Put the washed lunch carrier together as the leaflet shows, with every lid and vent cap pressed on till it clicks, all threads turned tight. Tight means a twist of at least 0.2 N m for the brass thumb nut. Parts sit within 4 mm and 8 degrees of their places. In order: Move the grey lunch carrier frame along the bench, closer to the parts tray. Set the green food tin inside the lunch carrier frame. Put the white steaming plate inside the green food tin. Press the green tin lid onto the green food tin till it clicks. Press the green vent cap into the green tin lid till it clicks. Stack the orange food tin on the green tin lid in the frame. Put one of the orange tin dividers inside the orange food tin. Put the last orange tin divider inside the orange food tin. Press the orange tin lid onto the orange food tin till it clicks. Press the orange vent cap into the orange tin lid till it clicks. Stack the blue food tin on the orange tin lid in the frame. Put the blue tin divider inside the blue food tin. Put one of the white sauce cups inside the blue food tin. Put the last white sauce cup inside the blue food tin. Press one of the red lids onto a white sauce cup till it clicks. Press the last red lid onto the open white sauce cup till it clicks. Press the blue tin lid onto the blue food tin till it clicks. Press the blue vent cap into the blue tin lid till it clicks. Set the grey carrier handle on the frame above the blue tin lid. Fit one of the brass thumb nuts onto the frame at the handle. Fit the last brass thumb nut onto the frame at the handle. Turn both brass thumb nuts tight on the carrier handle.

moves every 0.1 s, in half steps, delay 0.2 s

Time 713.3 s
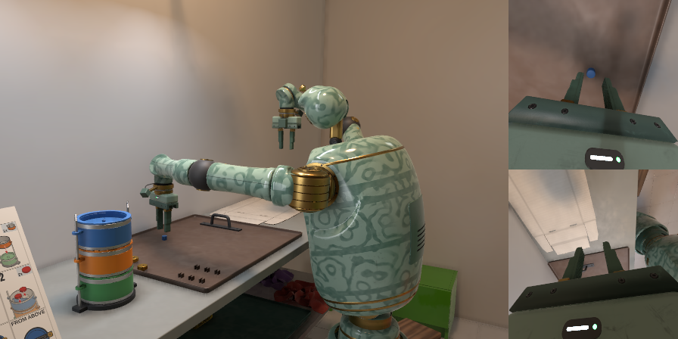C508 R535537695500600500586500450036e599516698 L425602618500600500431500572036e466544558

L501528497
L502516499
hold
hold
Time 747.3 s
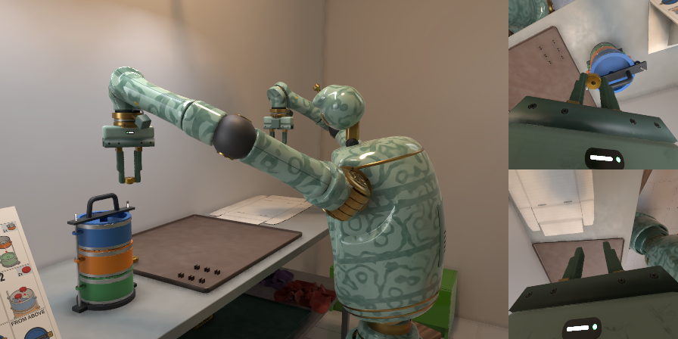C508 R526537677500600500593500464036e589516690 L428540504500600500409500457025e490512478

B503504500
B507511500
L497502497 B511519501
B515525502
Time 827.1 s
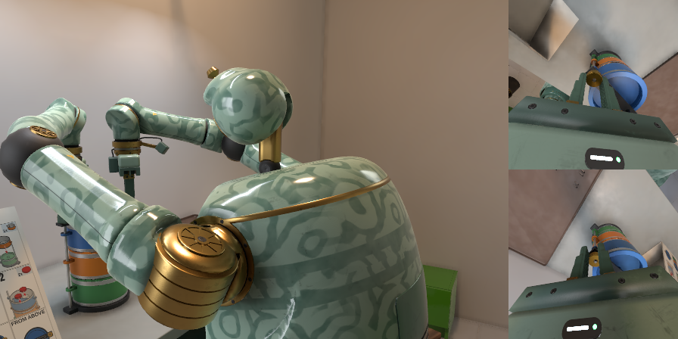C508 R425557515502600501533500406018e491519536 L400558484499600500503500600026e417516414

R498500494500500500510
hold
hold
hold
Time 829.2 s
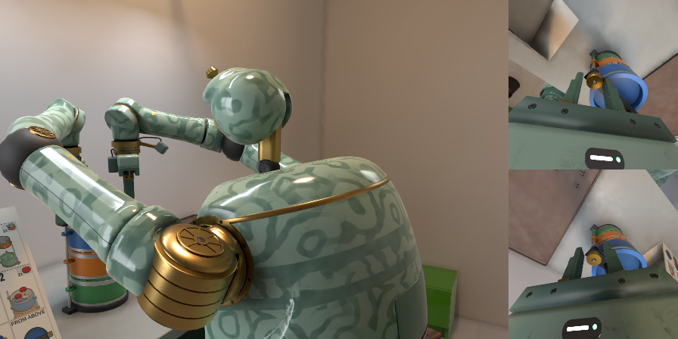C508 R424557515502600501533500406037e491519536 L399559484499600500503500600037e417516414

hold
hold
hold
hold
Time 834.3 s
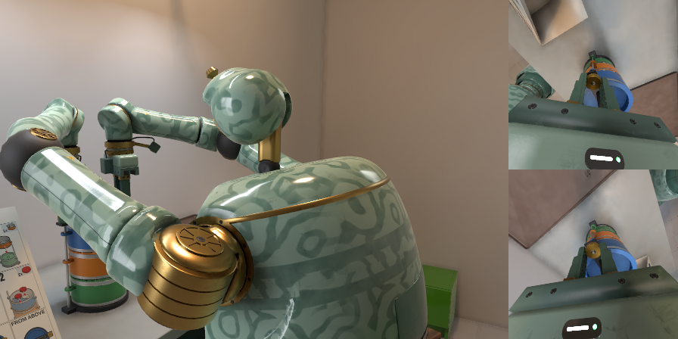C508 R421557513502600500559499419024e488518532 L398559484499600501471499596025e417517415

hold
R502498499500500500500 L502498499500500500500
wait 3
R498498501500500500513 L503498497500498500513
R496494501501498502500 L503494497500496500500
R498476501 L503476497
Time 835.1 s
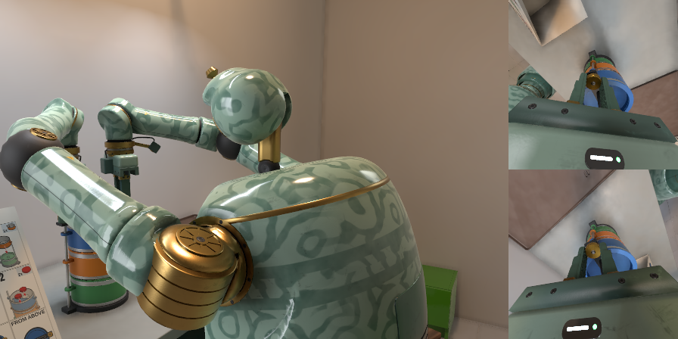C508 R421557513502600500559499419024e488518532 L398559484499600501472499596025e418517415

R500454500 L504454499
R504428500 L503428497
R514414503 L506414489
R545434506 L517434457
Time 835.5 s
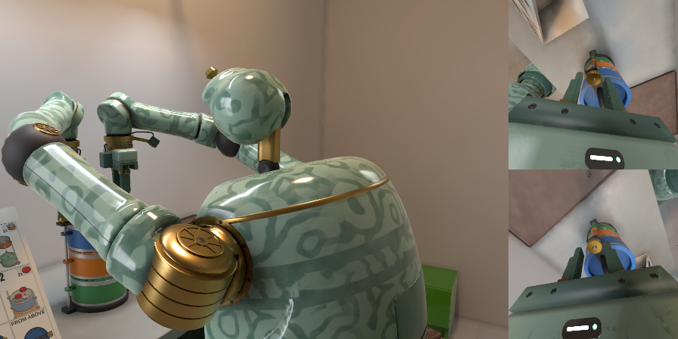C508 R420552514501600500560499420037e488515530 L399553484499600501470499595038e419514415

R579462510 L527462427
R595482512 L533484410
R600492514 L535494404
R598496513499500498500 L535496409
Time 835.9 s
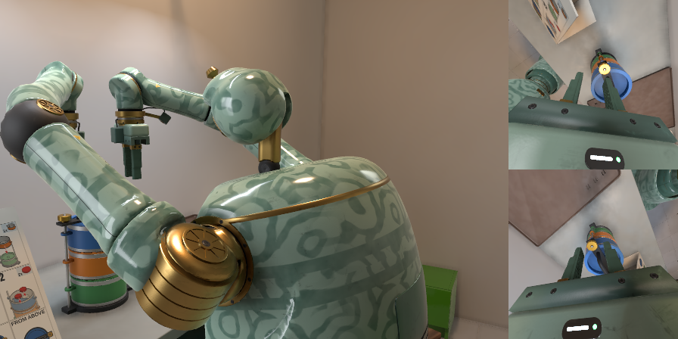C508 R429538515501600501560500420037e496507532 L402540475499600501470499595038e420505408

R589498512 L532496418
R568498510 L524498437
R541500505 L516500459
R520500503 L507500480
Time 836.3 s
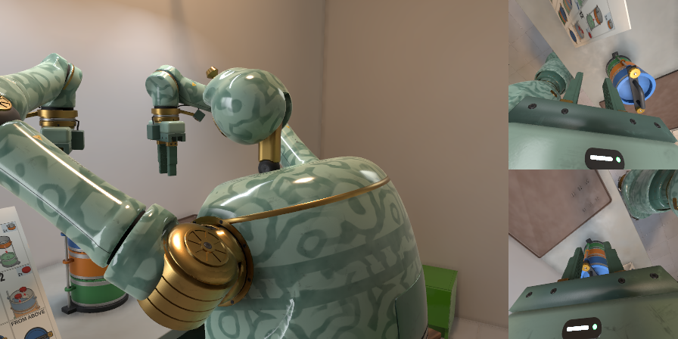C508 R450537519501600501560500420037e513507544 L409539456498600501470498595038e415504386

hold
R502500499
hold
hold
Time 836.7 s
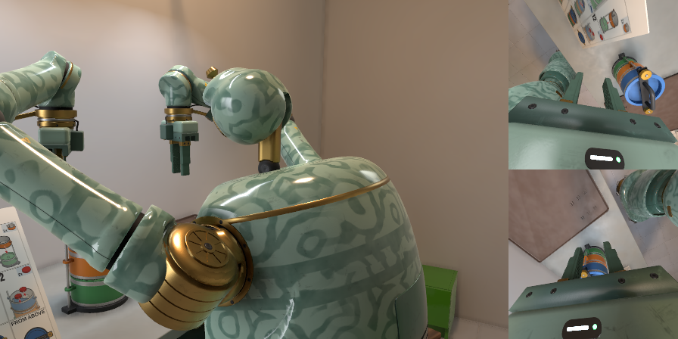C508 R456537520501600501560500420037e517508546 L411538451499600501470499595038e415504381

hold
hold
hold
hold
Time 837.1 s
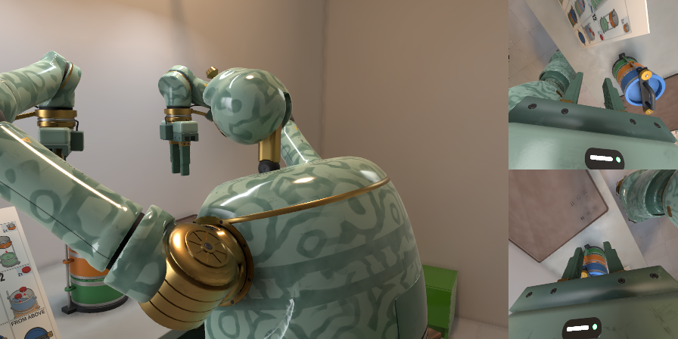C508 R455537520502600501560500420037e517508546 L411539451499600501470499595038e415504381

hold
hold
hold
hold
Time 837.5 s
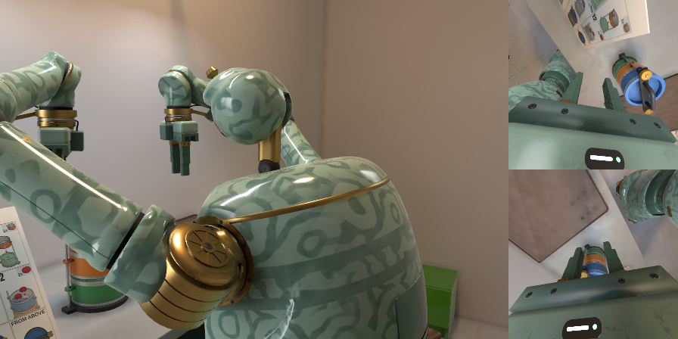C508 R455537520502600501560500420037e517508546 L411539451499600501470499595038e415504381

done
